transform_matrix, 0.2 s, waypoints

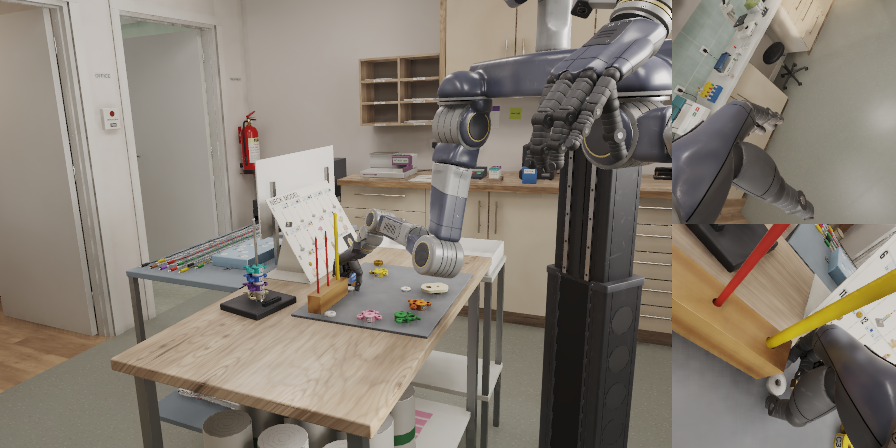R 208 -579 24, -11 -9 -99, 60 -80 0, 23, tips 15 20 124, 15 73 125, 6 44 74, -10 40 66, -22 40 59. L 363 379 499, 0 0 -100, -100 0 0, 96, tips 15 12 123, 21 -106 124, 4 -106 125, -13 -107 122, -28 -104 102. Base. Camera 831 805 565, -38 -90 -23, -92 40 -4
right matrix: 0.795 0.597 -0.108 0.208 0.591 -0.802 -0.085 -0.579 -0.137 0.004 -0.991 0.024; gripper: 0.023; thumb: 0.015 0.020 0.124; index: 0.015 0.073 0.125; middle: 0.006 0.044 0.074; ring: -0.010 0.040 0.066; little: -0.022 0.040 0.059
left matrix: 0.001 -1.000 0.000 0.363 -1.000 -0.001 -0.002 0.379 0.002 0.000 -1.000 0.499; gripper: 0.096; thumb: 0.015 0.012 0.123; index: 0.021 -0.106 0.124; middle: 0.004 -0.106 0.125; ring: -0.013 -0.107 0.122; little: -0.028 -0.104 0.102
base: 0.000 0.000 0.000

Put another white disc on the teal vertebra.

right matrix: 0.795 0.597 -0.108 0.208 0.591 -0.802 -0.086 -0.579 -0.138 0.004 -0.990 0.024; gripper: 0.025; thumb: 0.015 0.019 0.124; index: 0.015 0.075 0.125; middle: 0.006 0.044 0.075
left matrix: 0.001 -1.000 0.001 0.363 -1.000 -0.001 -0.001 0.379 0.001 -0.001 -1.000 0.499
